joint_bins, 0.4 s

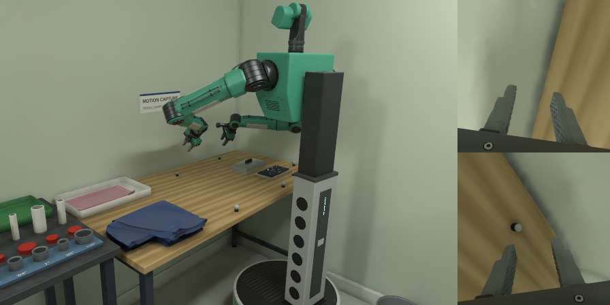R joints 35 18 -54 84 4 -70 -21, 699 -108 142, 64 -8 -76, 73 -25 64, 40. L joints 58 35 -90 89 20 -57 -2, 698 180 147, 65 2 -76, -74 -18 -65, 40. Torso joints 852. Base. Camera -1026 1310 702, 73 -62 -27, -64 -77 3

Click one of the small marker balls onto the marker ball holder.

128 116 144 111 135 120 149 93 119 129 143 126 145 109 157 93 128 128 128 128
